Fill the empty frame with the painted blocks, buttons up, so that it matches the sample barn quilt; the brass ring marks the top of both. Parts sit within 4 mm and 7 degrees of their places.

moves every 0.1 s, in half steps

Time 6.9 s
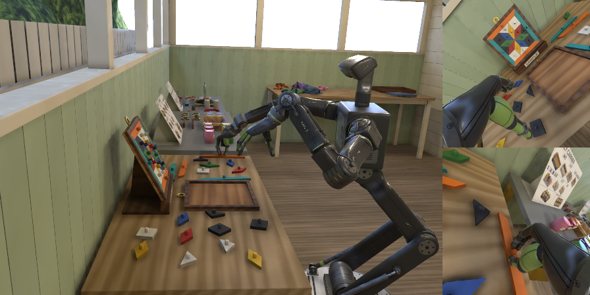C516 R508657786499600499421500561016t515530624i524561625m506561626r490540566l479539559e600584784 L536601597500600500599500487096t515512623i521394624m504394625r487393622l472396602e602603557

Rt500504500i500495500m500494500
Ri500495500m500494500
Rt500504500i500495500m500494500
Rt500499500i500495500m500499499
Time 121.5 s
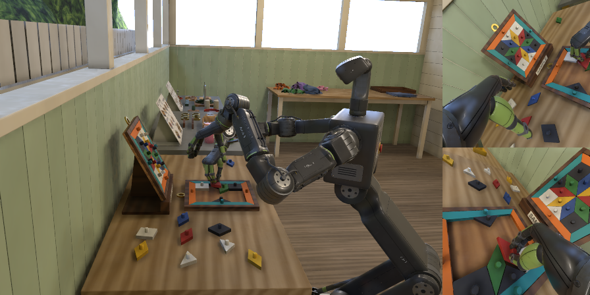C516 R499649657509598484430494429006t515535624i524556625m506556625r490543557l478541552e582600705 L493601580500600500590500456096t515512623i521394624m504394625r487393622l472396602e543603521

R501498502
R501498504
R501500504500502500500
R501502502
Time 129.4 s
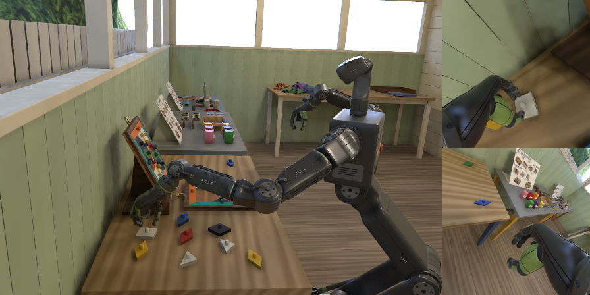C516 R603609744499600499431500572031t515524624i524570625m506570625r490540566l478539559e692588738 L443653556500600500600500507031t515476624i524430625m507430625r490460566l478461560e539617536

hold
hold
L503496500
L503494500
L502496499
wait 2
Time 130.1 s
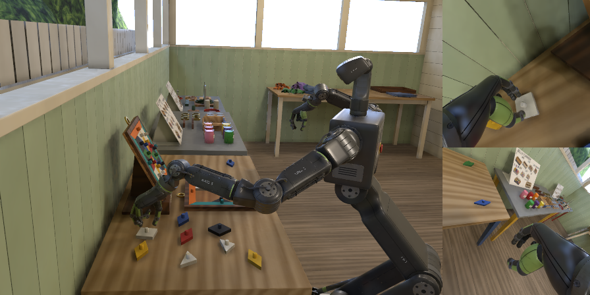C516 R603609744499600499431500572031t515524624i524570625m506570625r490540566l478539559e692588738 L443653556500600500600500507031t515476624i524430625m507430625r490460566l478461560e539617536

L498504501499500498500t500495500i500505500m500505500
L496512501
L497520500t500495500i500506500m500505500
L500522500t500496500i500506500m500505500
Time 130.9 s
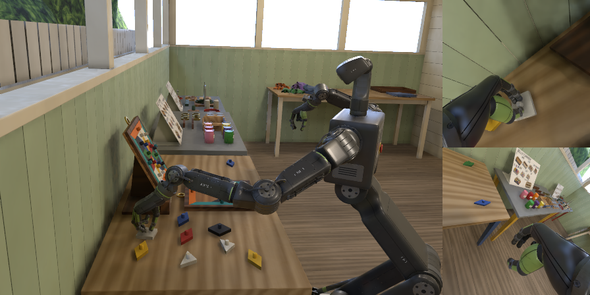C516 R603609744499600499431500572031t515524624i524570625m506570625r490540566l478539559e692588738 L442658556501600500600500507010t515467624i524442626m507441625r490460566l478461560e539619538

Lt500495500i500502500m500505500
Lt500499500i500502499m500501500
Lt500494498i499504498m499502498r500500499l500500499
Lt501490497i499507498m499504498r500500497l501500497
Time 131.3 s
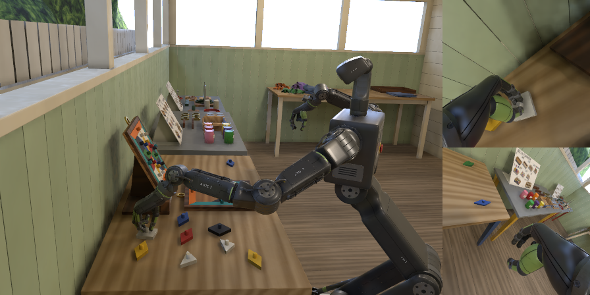C516 R603609744499600499431500572031t515524624i524570625m506570625r490540566l478539559e692588738 L442658557500600500600500507007t515466625i524445626m506444625r490460566l478461559e539619538

Lt501491497i499505498
Lt501491497i499505498m500504498r500500497l501499497
Lm500504498r500500497l501499497
Lr500500497
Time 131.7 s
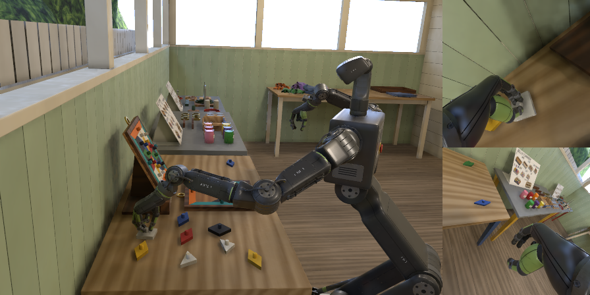C516 R603609744499600499431500572031t515524624i524570625m506570625r490540566l478539559e692588738 L442658556500600500600500507006t515465624i524445625m506444625r490460562l479460556e539619538

L502494499t501491497r500500497l500500498
L502474499r500500497l500500498
L504452502l500500498
L514444512500506500500t501491498r500499497l500499498
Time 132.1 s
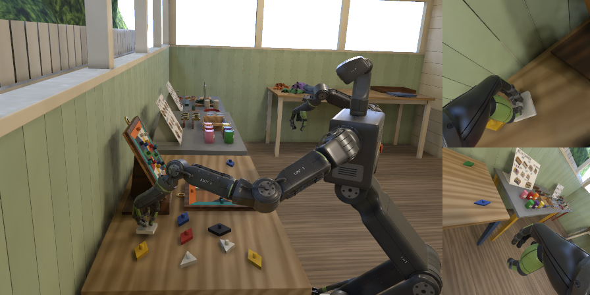C516 R603609744499600499431500572031t515524624i524570625m506570625r490540566l478539559e692588738 L442652557500600500600500507006t515465624i524445625m506444625r490460559l479460553e538617537

L530450525500514500500
L548462541500524500500
L566474558502532499500e523500464
Re497506500 L578486571502538499500t501490497i498506499m500505498r499499499l500499499
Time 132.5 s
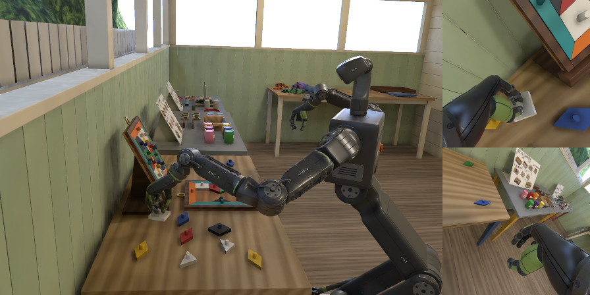C516 R603609744499600499431500572031t515524624i524570625m506570625r490540566l478539559e692588738 L454644567500600500599500487006t515465624i524445625m506444625r490459557l478459552e542617531

L586494577500542500500
L592498581499546498500i498506498r500498499
L592496581502546499500
L590500582502546499500
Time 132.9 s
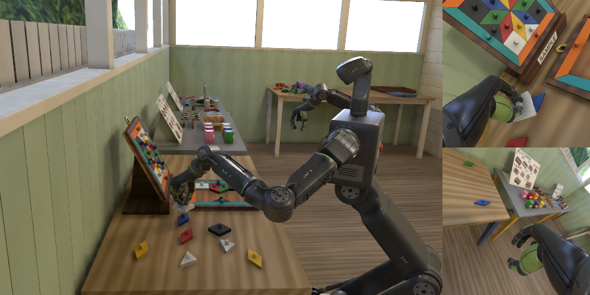C516 R603609745499600499431500572031t515524624i524570625m506570625r490540566l478539559e691589738 L473644585500600499590500455006t515465624i524446626m507444625r490457556l478458551e547619525

L590500582502546499500
L589500580500544497500
L589500580500544497500
L589500580502546499500
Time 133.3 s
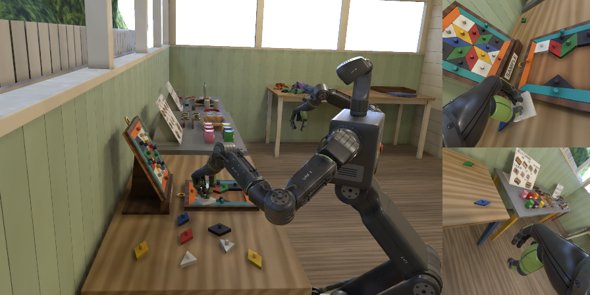C516 R603609745499600499431500572031t515524624i524570625m506570625r490540566l478539559e691589738 L492644603500600499570499428006t515465624i524446626m507444625r490457556l478458551e548621526

L589498580502546499500
L589498580502544499500
L586498577502542499500
L577498569502538499500
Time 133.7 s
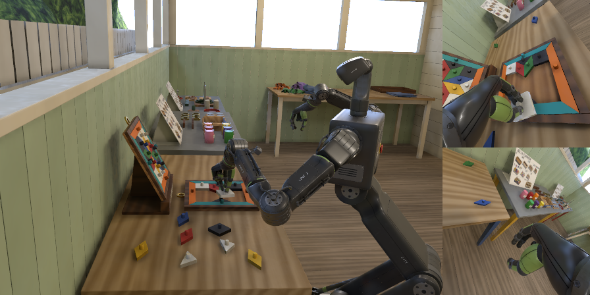C516 R603609745499600499431500572031t515524624i524570625m506570625r490540566l478539559e691589738 L509644618500600499546500411006t515465624i524446626m507444625r490457556l478458551e546625532

L567498559502534499500
L551498546500526500500
L539502533500520500500
L525512521502514499500
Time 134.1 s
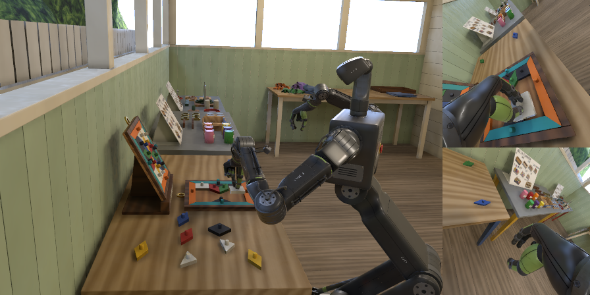C516 R603609745499600499431500572031t515524624i524570625m506570625r490540566l478539559e691589738 L522645629500600499525499403006t515465624i524446626m507444625r490457556l478458551e543628540

L514522512502508499500
L508526504
L503524500
L499518498
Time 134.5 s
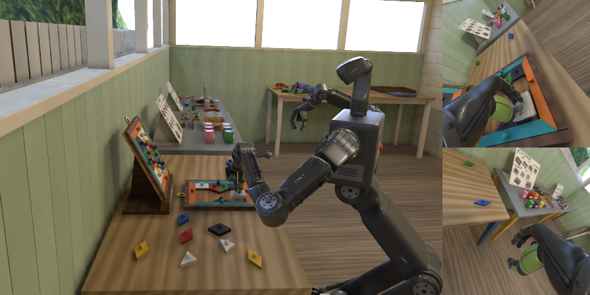C516 R603609745499600499431500572031t515524624i524570625m506570625r490540566l478539559e691589738 L523650631500600500523499403006t515465624i524446626m507444625r490457556l478458551e545631540

L499510498
L500504497
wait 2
L499498498
hold
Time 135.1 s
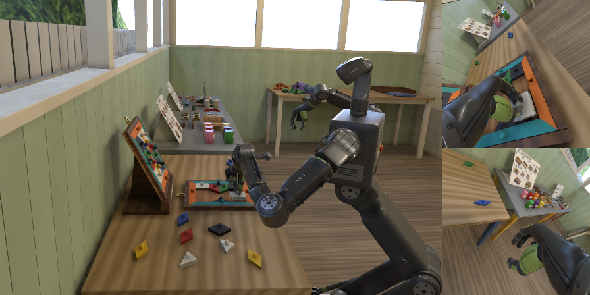C516 R603609745499600499431500572031t515524624i524570625m506570625r490540566l478539559e691589738 L523652631500600500523500403006t515465624i524446626m507444625r490457556l478458551e545631540

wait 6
L500500497
hold
Lt502489496
hold
hold
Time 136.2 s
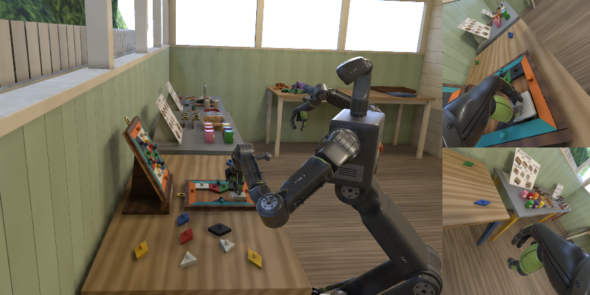C516 R603609745499600499431500572031t515524624i524570625m506570625r490540566l478539559e691589738 L523652631500600500523500403006t515465624i524445626m507444625r490457556l478458551e545631540

L499500498
L498500497503502500500
L499504498
L500508497
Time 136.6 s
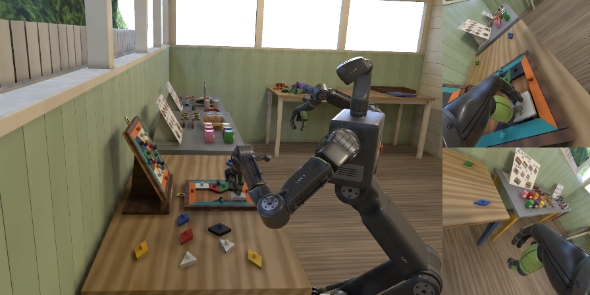C516 R603609745499600499431500572031t515524624i524570625m506570625r490540566l478539559e691589738 L523652630500600501522501402006t515465624i524445626m507444625r490457556l478458551e546631539

L500510497
L502508496
L504508492
L507508489
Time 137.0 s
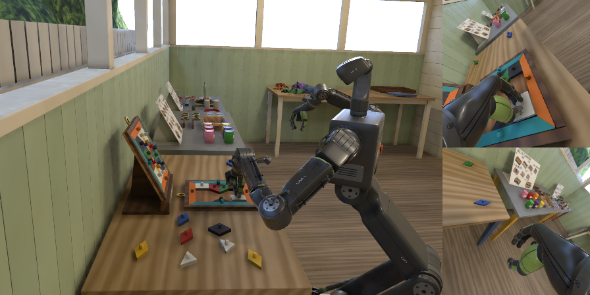C516 R603609745499600499431500572031t515524624i524570625m506570625r490540566l478539559e691589738 L523655629500600501522501402006t515465624i524445626m507444625r490457556l478458551e547632538

L505508491
L502506496
hold
hold
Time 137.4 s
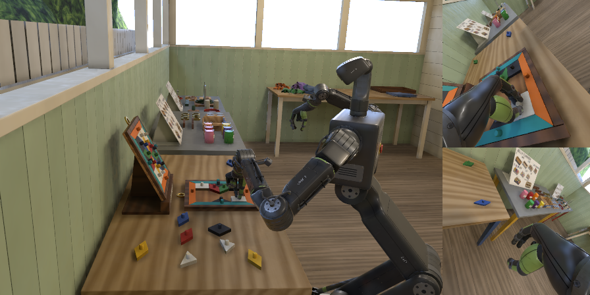C516 R603609745499600499431500572031t515524624i524570625m506570625r490540566l478539559e691589738 L523656629500600501522501402005t515465624i524445626m507444625r490457556l478458551e548632537

L500500497
hold
Lt502490498m499506497
hold
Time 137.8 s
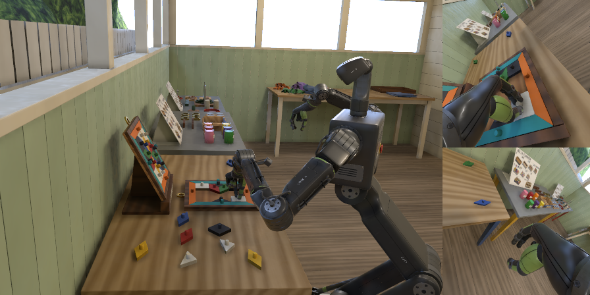C516 R603609745499600499431500572031t515524624i524570625m506570625r490540566l478539559e691589738 L523656629500600501522501402006t515465624i524445626m506444625r490457556l478458551e548632537

Lt501493498i499504499m500505498
Lt501497499i500501500m500501500
Lt500501499i500499500m501499500
Lt500503500i500497500m500497500
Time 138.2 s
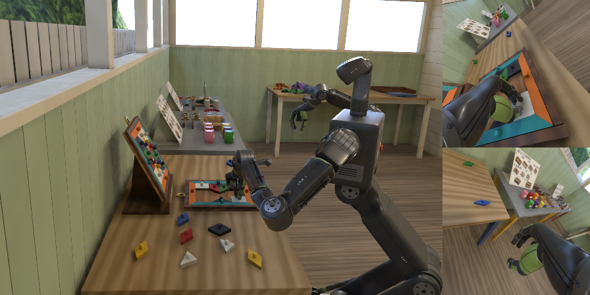C516 R603609745499600499431500572031t515524624i524570625m506570625r490540566l478539559e691589738 L523656629500600501522501402007t515466624i524444626m506443626r490457556l478458551e548632537

Lt500505500i500495500m500495500
Lt500507500i500488499m500492499r500502504l500502504
Lt500503500i500492499m500494500r500501504l500501503
Li500496499m500497500r500502507l501502506
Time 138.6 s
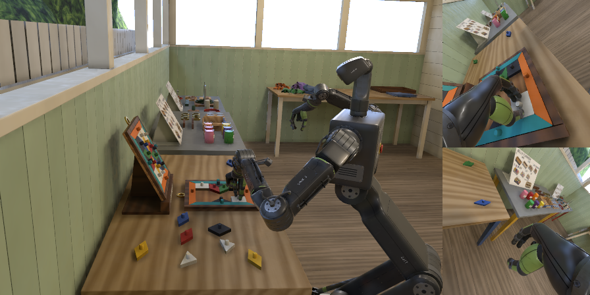C516 R603609745499600499431500572031t515524624i524570625m506570625r490540566l478539559e691589738 L524656629500600501522501402022t515472624i524434625m507435625r490458560l478460554e548632537

Ll500500503
Li500501500r500500503l500500503
Lr500500502l500500502
Lr500500502
hold
L500496500t500505500i500495500m500495500r500500501l501500501
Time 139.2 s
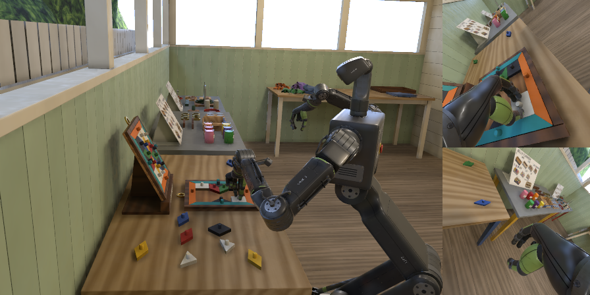C516 R603609745499600499431500572031t515524624i524570625m506570625r490540566l478539559e691589738 L524656629500600501522501402021t515471624i524435625m506435625r490459565l478460558e548632537

L500480500
L499462496l500501501
L491454482500498500500
L480458465499494498500
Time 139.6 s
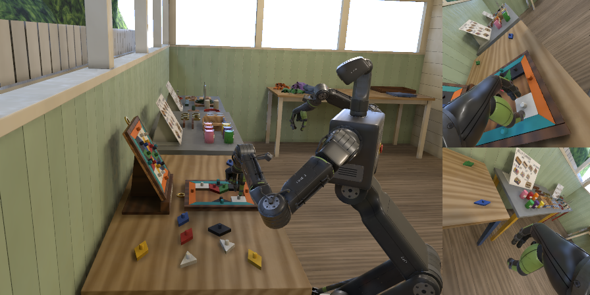C516 R603609745499600499431500572031t515524624i524570625m506570625r490540566l478539559e691589738 L523650628500600501523501403031t515476624i524430625m507430625r490459566l478461559e546629536

L464468442499488498500
L450478420500482500500
L440488405500478500500
L436496395500478500500
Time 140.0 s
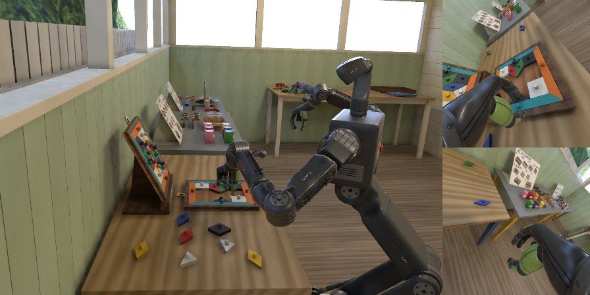C516 R603609745499600499431500572031t515524624i524570625m506570625r490540566l478539559e691589738 L512645612500600501535500406031t515476624i524430625m507430625r490459566l478461560e549622524

L433500392500476500500
L433500392497476500500
L433500392497476500500
L434498394500476500500
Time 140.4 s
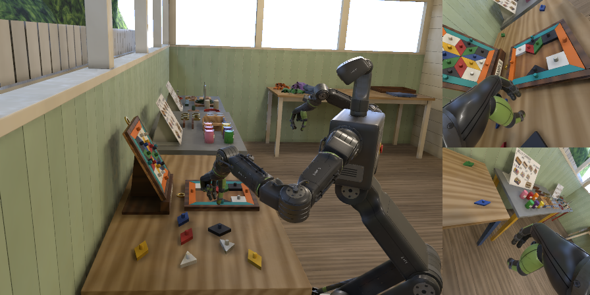C516 R603609744499600499431500572031t515524624i524570625m506570625r490540566l478539559e691589738 L498645588501600500551500414031t515476624i524430625m507430625r490459566l478461560e557611511

L433498392500476500500
L434500397498478501500
L441500406498480501500
L450502420497482500500
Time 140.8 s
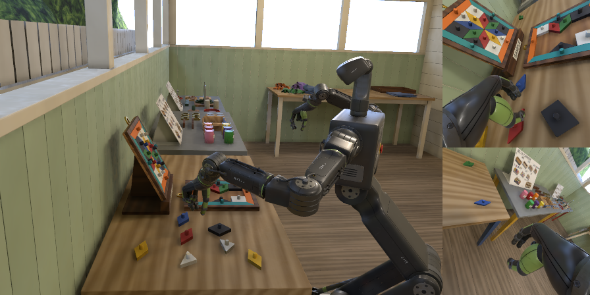C516 R603609744499600499431500572031t515524624i524570625m506570625r490540566l478539559e691589738 L484645565500600500565500424031t515476624i524430625m507430625r490459566l478461560e561604506

L462516438497486500500
L470532452500490500500
L481534469500492500500
L489526483
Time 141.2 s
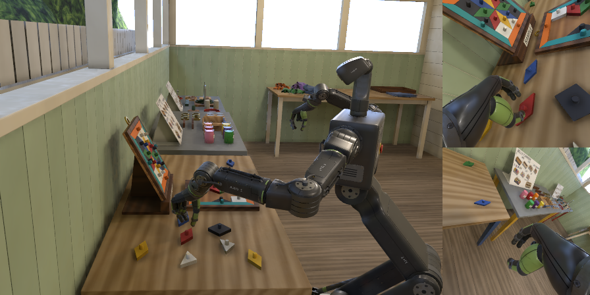C516 R603609744499600499431500572031t515524624i524570625m506570625r490540566l478539559e691589738 L477650554501600500571499430031t515476624i524430625m507430625r490459566l478461560e561606507

L495516494
L499510498
L501504502
hold
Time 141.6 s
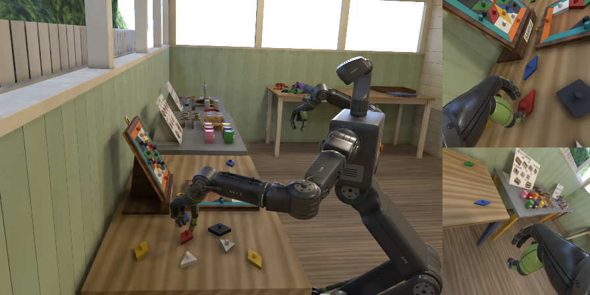C516 R603609744499600499431500572031t515524624i524570625m506570625r490540566l478539559e691589738 L476653553501600500571499430031t515476624i524430625m507430625r490459566l478461560e561607507

hold
hold
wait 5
L501506502t500495500i500504500m500505500
L501514502
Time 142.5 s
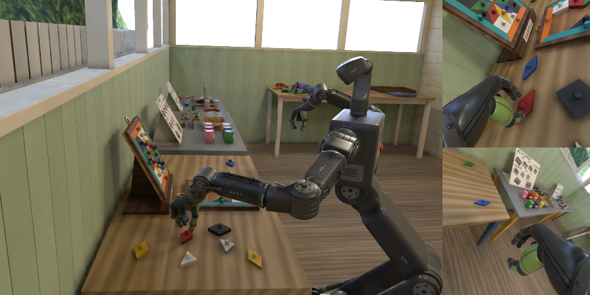C516 R603609744499600499431500572031t515524624i524570625m506570625r490540566l478539559e691589738 L476653554501600500571499430029t515475624i524431625m507431625r490459566l478461560e561607507

L501520502i500504500m500505500
L501522502t500496500i500504500m500505500
L500516500t500496500i500504500m500505500
L500506500i500504500m500505500
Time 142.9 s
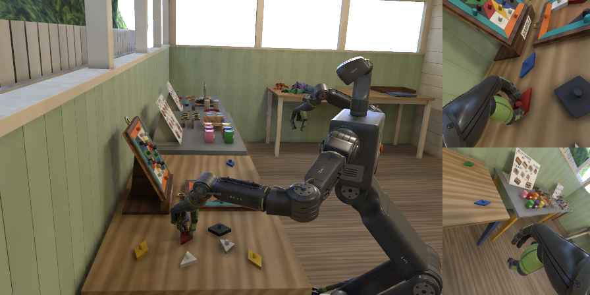C516 R603609744499600499431500572031t515524624i524570625m506570625r490540566l478539559e691589738 L476658554501600500571499430016t515469624i524437625m507439625r490459566l478461560e561609508

Lt500496500i500504500m500505500
Lt500496500i500504500m500505500
L500498500t500496500i500505500m500506500
Lt500501500i500505500m500501499
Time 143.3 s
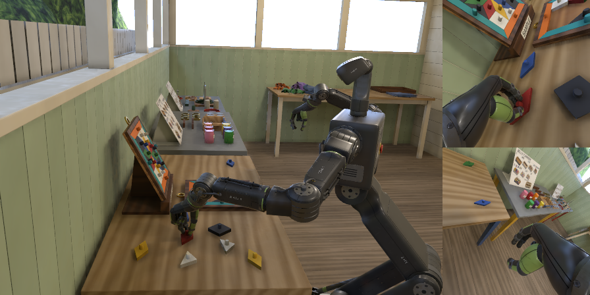C516 R603609744499600499431500572031t515524624i524570625m506570625r490540566l478539559e691589738 L476658554501600500571499430009t515466625i524443625m507443626r490459566l478461560e561610508

Li500505500
Li500505500
Lt500498500i499501500m500501500
Lt501492498i499501499m500503499l501500499
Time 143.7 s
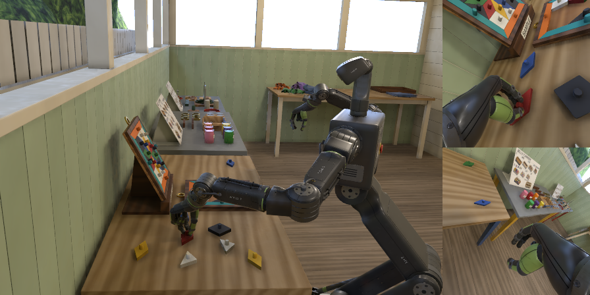C516 R603609744499600499431500572031t515524624i524570625m506570625r490540566l478539559e691589738 L476658554501600500571499430009t515468625i524446626m507443625r490459566l478461560e561610508

Lt501491498i499501499r500500497l501500497
Lt501491498i499503499m499504499
L500494500r500500497l501500497
L500474500t500493498i499504498m499504498r500500497l501499497
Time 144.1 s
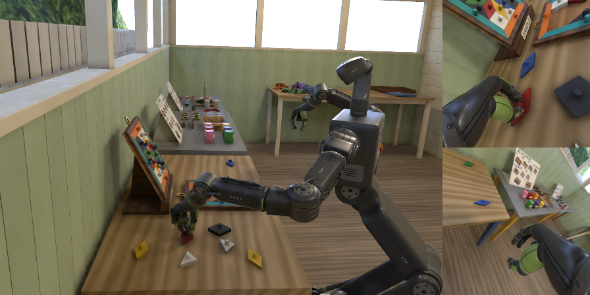C516 R603609744499600499431500572031t515524624i524570625m506570625r490540566l478539559e691589738 L476657554501600500571499430006t515465624i524445626m506443626r491460562l479461556e561609508

L501454504501498502500m500504498
L506446518501494502500t500494498r499500497l500500498
L516450536502492499500r499500497l500499498
L525460561503486498500
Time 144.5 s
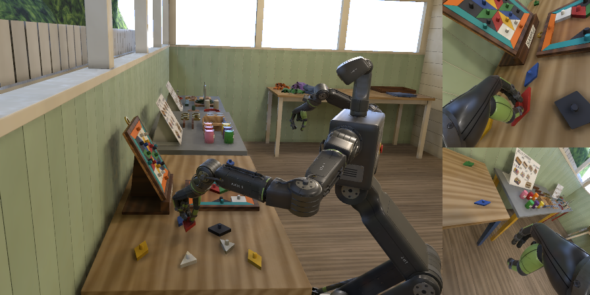C516 R603609744499600499431500572031t515524624i524570625m506570625r490540566l478539559e691589738 L478647559501600501575500434006t515466624i524445625m506444625r490460559l479460553e561605506

L536474584506478498500
L542486602507474499500t500493498r500499499l500499499
L545494612507472499500t500492498m500504498
L546500614507472499500t500491497m500505498r500499499
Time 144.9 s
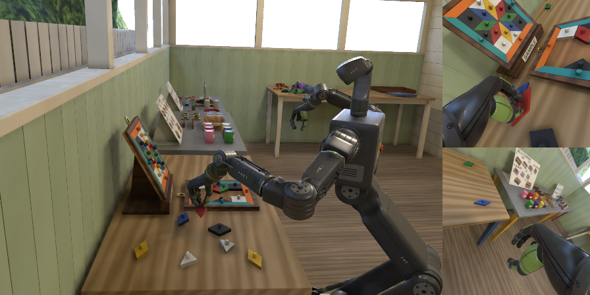C516 R603609744499600499431500572031t515524624i524570625m506570625r490540566l478539559e691589738 L488644582500600505586502450006t515466624i524445625m506444625r490459558l478459552e558609509

L546500614507470499500i499504499r500499499l500499499
L546498614508470501500t500491497
L546498614508470501500r500499499
L548498613508472501500
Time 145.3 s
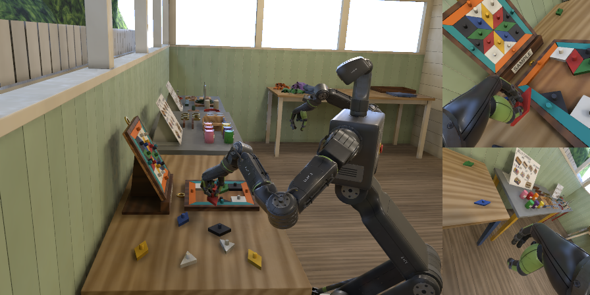C516 R603609744499600499431500572031t515524624i524570625m506570625r490540566l478539559e691589738 L498645607498599511595505471006t515465624i524445625m506443625r490458557l478458551e550624525

L547498611508472501500
L541498600506474501500
L534498585504478502500
L528500565504484502500
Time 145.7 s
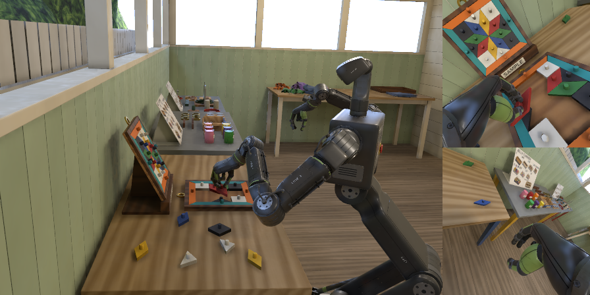C516 R603609745499600499431500572031t515524624i524570625m506570625r490540566l478539559e691589738 L506644629494599515599508489006t515465624i524445625m506443625r490458556l478458551e544635549

L521502547503488500500
L514504530503492500500t500493498i499503499r500499499
L508508517500496500500t500495499m500504498
L504516505500498500500i500502499r500500501l500501501
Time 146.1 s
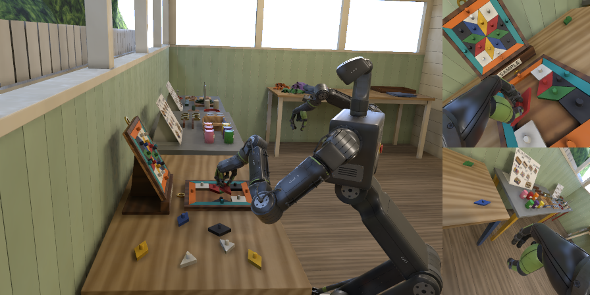C516 R603609745499600499431500572031t515524624i524570625m506570625r490540566l478539559e691589738 L509646635493599515599508494006t515466624i523445625m506443625r490457556l478458551e543637559

L503522500
L500520497t500493498
L500510497
L500504497
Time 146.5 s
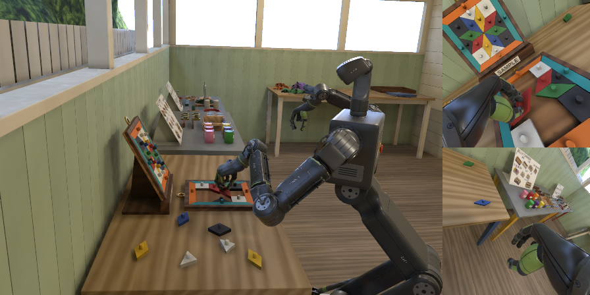C516 R603609745499600499431500572031t515524624i524570625m506570625r490540566l478539559e691589738 L509650635493598516599508494006t515466624i524445625m507443625r490457557l478459552e545639558

hold
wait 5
L499498496
hold
hold
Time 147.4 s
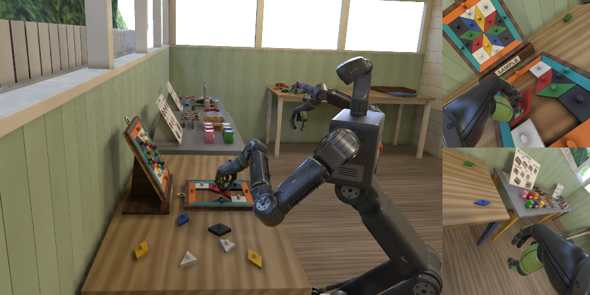C516 R603609745499600499431500572031t515524624i524570625m506570625r490540566l478539559e691589738 L509650635493598516599508494006t515466624i524445625m507443625r490457557l478459552e545639557

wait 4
L502500499500502500500
L503500498500506500500
L503500498500508500500
L503500498501506502500t500494498m499505497l501500500
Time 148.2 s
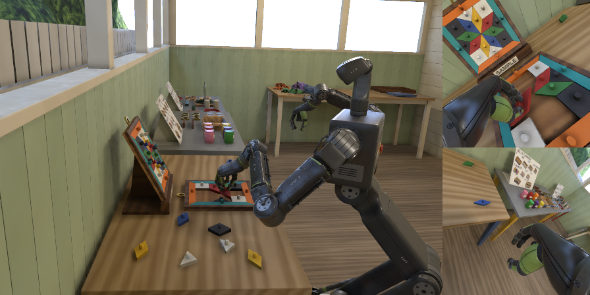C516 R603609745499600499431500572031t515524624i524570625m506570625r490540566l478539559e691589738 L509650635493599516599508490006t515466624i524445625m507443625r490457557l478459552e545639556

L500502497
L502506496
L502508493
L503508490
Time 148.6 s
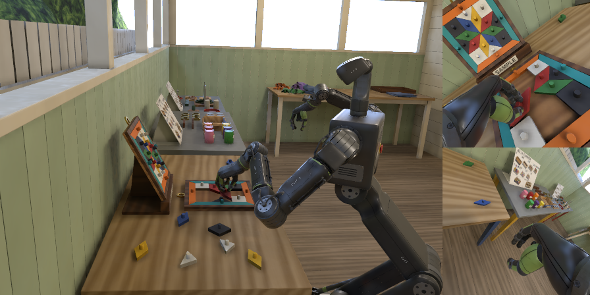C516 R603609745499600499431500572031t515524624i524570625m506570625r490540566l478539559e691589738 L510652634493598516599509489006t515466624i524445625m506444624r490457557l479459552e546640555

L506508488500500500500
L507508487497500500500
L503508490493500498500
L499508498489500493500
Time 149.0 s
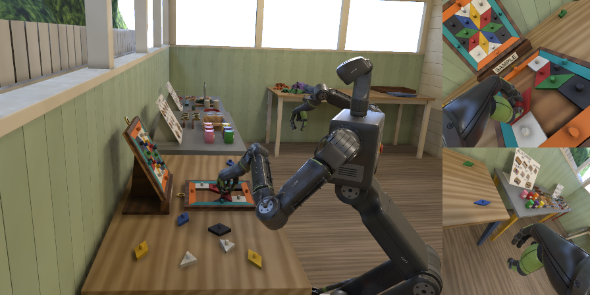C516 R603609745499600499431500572031t515524624i524570625m506570625r490540566l478539559e691589738 L511654632494599513599507489006t515465624i524445625m506444624r490457557l479459552e547640553

L498510504485500491500
L497510505483500491500t499495499
L497510505485500494500
L498508504491502495500m500504499
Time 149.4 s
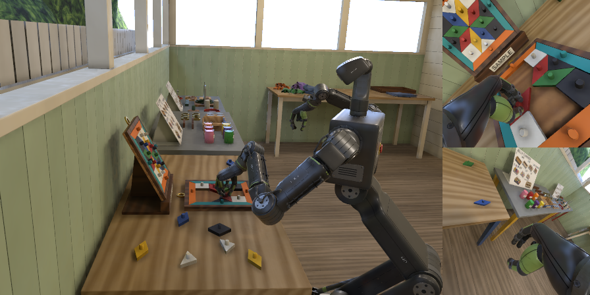C516 R603609745499600499431500572031t515524624i524570625m506570625r490540566l478539559e691589738 L510656633500600501599500489006t515466624i524445625m506444624r490457557l479459552e544639559

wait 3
Lt500497499i500501500m500502499
Lt500501500i500501500m500500499
Lt500502500i500498500m500498500
Lt500504500i500495500m500496500
